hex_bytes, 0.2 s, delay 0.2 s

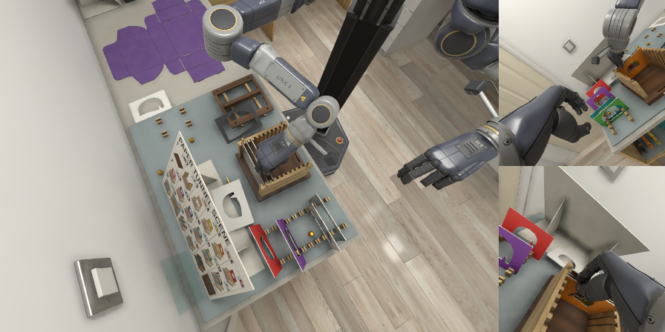R 49 654 213, -11 99 -8, -88 -14 -45, 0, tips 14 41 124, 20 52 126, 6 52 125, -10 43 56, -22 42 50. L 364 511 155, -24 94 -23, 89 31 33, 22, tips 15 -28 124, 24 -66 126, 7 -65 125, -10 -40 66, -21 -39 59. Base. Camera 813, -1 94 33, 100 1 0

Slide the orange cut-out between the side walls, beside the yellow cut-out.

801807771800800800FFF81B7568357F588382980184F81D800800800800800800800800800800800800C62800800800800800800800800800800800800800800800800800800
